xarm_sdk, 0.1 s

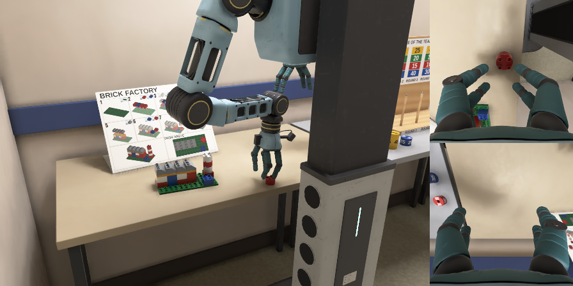R 367 -187 256, 0 0 -100, 0 100 0, 112, tips 19 -66 131, 19 66 131, -19 66 131, -19 -66 131. L 161 64 47, 1 9 -100, -100 10 0, 42, tips 19 29 131, 19 -28 131, -19 -29 131, -19 28 131. Base. Camera -667 616 510, 85 -39 -35, -42 -91 -2
right.set_servo_cartesian([366.8, -186.8, 256.4, 179.8, 0.0, 180.0])
right.set_gripper_position(850)
right.move_thumb(18.6, -65.8, 131.2)
right.move_index(18.6, 65.7, 131.2)
right.move_middle(-18.6, 65.7, 131.2)
right.move_ring(-18.6, -65.7, 131.2)
left.set_servo_cartesian([160.8, 63.9, 46.6, -179.8, 5.5, -95.7])
left.set_gripper_position(317)
left.move_thumb(18.9, 29.4, 131.3)
left.move_index(18.6, -28.5, 131.0)
left.move_middle(-18.6, -28.5, 130.8)
left.move_ring(-18.6, 28.3, 130.7)
base.move(0.0, 0.0, 0.0)

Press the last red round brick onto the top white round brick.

right.set_servo_cartesian([366.8, -186.7, 256.4, 179.9, 0.0, 180.0])
left.set_servo_cartesian([155.8, 65.0, 42.4, -179.9, 5.0, -95.7])
left.set_gripper_position(318)
left.move_thumb(18.4, 30.0, 131.2)
left.move_index(18.6, -29.0, 131.4)
left.move_middle(-18.6, -28.0, 131.0)
left.move_ring(-18.6, 27.9, 130.8)
base.move(0.0, -0.1, 0.0)
